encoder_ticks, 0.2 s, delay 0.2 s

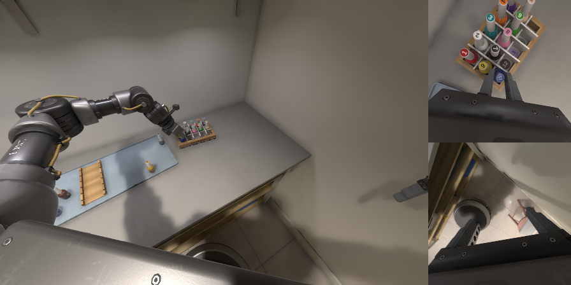R joints -15 116 12 120 -73 19 129, 364 -518 229, 0 0 -100, 0 -100 0, 110. L joints 82 45 -92 90 -57 -10 -82, 635 281 79, 36 -24 -90, -56 -83 0, 24. Torso joints 720. Base. Head 10 48. Camera 128 14 615, 66 12 -74, 17 -98 0
1880,3368,2182,3413,1216,2267,3516,110,2986,2556,1006,3075,1395,1934,1112,24,720,0,0,2048,2162,2591

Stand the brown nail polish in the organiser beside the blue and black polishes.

1882,3367,2181,3414,1215,2267,3516,110,3024,2577,1023,3113,1346,1948,1149,24,720,0,0,2048,2162,2591
